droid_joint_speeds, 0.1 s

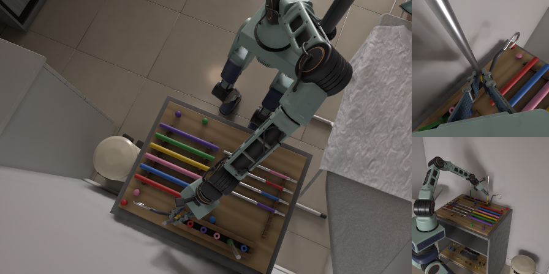R joints -43 55 -42 85 29 16 17, 751 107 148, 63 -18 -76, -29 -96 0, 10. Torso joints 394. Base. Camera 647 159 1100, -17 -14 -97, -60 80 -1

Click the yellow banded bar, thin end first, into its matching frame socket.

[0.00, 0.00, 0.00, 0.00, 0.00, 0.00, 0.00, 1.00, 0.000, 0.000, 0.000, 0.00]
